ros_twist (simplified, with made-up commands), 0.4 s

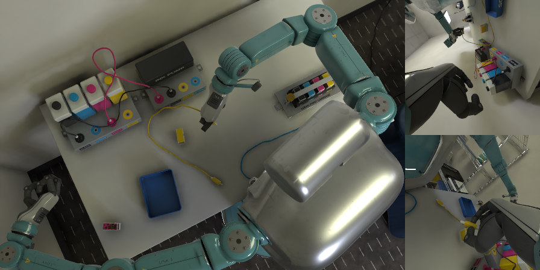R 384 59 152, 1 18 -98, -28 95 17, 2, tips 18 35 105, 19 58 108, 6 45 63. L 567 534 223, 88 -27 -40, 26 96 -9, 11, tips 18 -29 106, 17 -65 108, 7 -44 74. Base. Camera 184 260 1407, 14 -12 -98, -67 -74 0

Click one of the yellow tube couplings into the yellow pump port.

right_twist: {linear: {x: 0.141, y: -0.021, z: 0.066}, angular: {x: 0.21, y: -0.65, z: 0.00}}
right_gripper: {position: 0.000}
right_thumb: {thumb_x: 0.000, thumb_y: 0.000, thumb_z: 0.000}
right_index: {index_x: 0.000, index_y: 0.000, index_z: 0.000}
right_middle: {middle_x: 0.000, middle_y: 0.000, middle_z: 0.000}
left_twist: {linear: {x: 0.000, y: 0.000, z: 0.000}, angular: {x: 0.00, y: 0.00, z: 0.00}}
left_gripper: {position: 0.010}
left_thumb: {thumb_x: 0.000, thumb_y: 0.000, thumb_z: 0.000}
left_index: {index_x: 0.000, index_y: 0.000, index_z: 0.000}
left_middle: {middle_x: 0.000, middle_y: 0.000, middle_z: 0.000}
cmd_vel: {linear: {x: 0.000, y: 0.000}, angular: {z: 0.000}}
